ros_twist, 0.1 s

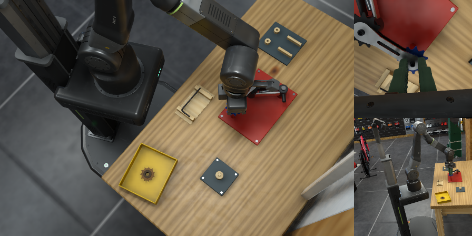R 444 -49 96, 0 1 -100, 27 -96 -1, 14. Camera 494 -456 1109, -18 31 -94, 96 28 -9

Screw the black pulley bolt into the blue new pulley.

twist: {linear: {x: 0.009, y: 0.000, z: 0.001}, angular: {x: -0.01, y: -0.08, z: 1.99}}
gripper: {position: 0.022}
